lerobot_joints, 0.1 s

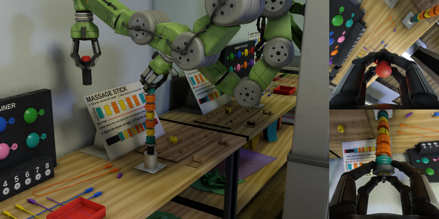R joints -11 -9 29 113 126 119 66, 542 -165 1069, 61 -11 -79, 19 98 0, 32, tips 18 -25 146, 18 23 147, -18 6 146, -18 -6 146. L joints -11 41 54 22 110 160 154, 636 88 1177, 0 0 -100, -84 -54 0, 0, tips 18 7 146, 18 -7 146, -18 -9 146, -18 6 146. Torso joints 812. Base. Camera -235 1155 1414, 45 -85 -28, -88 -47 0
{"right_j1.pos": -11.4, "right_j2.pos": -9.3, "right_j3.pos": 29.2, "right_j4.pos": 113.0, "right_j5.pos": 126.2, "right_j6.pos": 118.8, "right_j7.pos": 66.0, "right_grip.pos": 26, "right_thumb_x.pos": 18.4, "right_thumb_y.pos": -25.5, "right_thumb_z.pos": 146.3, "right_index_x.pos": 18.4, "right_index_y.pos": 23.0, "right_index_z.pos": 146.5, "right_middle_x.pos": -18.4, "right_middle_y.pos": 5.8, "right_middle_z.pos": 146.0, "right_ring_x.pos": -18.4, "right_ring_y.pos": -5.7, "right_ring_z.pos": 146.0, "left_j1.pos": -11.1, "left_j2.pos": 41.1, "left_j3.pos": 54.2, "left_j4.pos": 21.8, "left_j5.pos": 110.0, "left_j6.pos": 159.6, "left_j7.pos": 153.9, "left_grip.pos": 0, "left_thumb_x.pos": 18.4, "left_thumb_y.pos": 6.7, "left_thumb_z.pos": 146.0, "left_index_x.pos": 18.4, "left_index_y.pos": -6.6, "left_index_z.pos": 146.0, "left_middle_x.pos": -18.4, "left_middle_y.pos": -9.4, "left_middle_z.pos": 145.6, "left_ring_x.pos": -18.4, "left_ring_y.pos": 5.7, "left_ring_z.pos": 145.5, "t1.pos": 812.3, "forward.pos": 0.0, "left.pos": 0.0, "turn_left.pos": 0.0}

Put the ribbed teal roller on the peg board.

{"right_j1.pos": -11.4, "right_j2.pos": -9.3, "right_j3.pos": 29.4, "right_j4.pos": 113.1, "right_j5.pos": 126.0, "right_j6.pos": 119.1, "right_j7.pos": 65.9, "right_grip.pos": 14, "right_thumb_x.pos": 18.4, "right_thumb_y.pos": -15.7, "right_thumb_z.pos": 143.5, "right_index_x.pos": 18.4, "right_index_y.pos": 8.4, "right_index_z.pos": 142.1, "right_middle_x.pos": -18.4, "right_middle_y.pos": -6.3, "right_middle_z.pos": 140.1, "right_ring_x.pos": -18.4, "right_ring_y.pos": 6.3, "right_ring_z.pos": 140.1, "left_j1.pos": -11.1, "left_j2.pos": 41.1, "left_j3.pos": 54.4, "left_j4.pos": 21.7, "left_j5.pos": 110.0, "left_j6.pos": 159.6, "left_j7.pos": 153.9, "left_grip.pos": 0, "left_thumb_x.pos": 17.8, "left_thumb_y.pos": -3.5, "left_thumb_z.pos": 140.9, "left_index_x.pos": 19.4, "left_index_y.pos": 8.4, "left_index_z.pos": 138.0, "left_middle_x.pos": -17.4, "left_middle_y.pos": 3.5, "left_middle_z.pos": 139.7, "left_ring_x.pos": -17.4, "left_ring_y.pos": -9.3, "left_ring_z.pos": 137.5, "t1.pos": 812.4, "forward.pos": 0.0, "left.pos": 0.0, "turn_left.pos": 0.0}
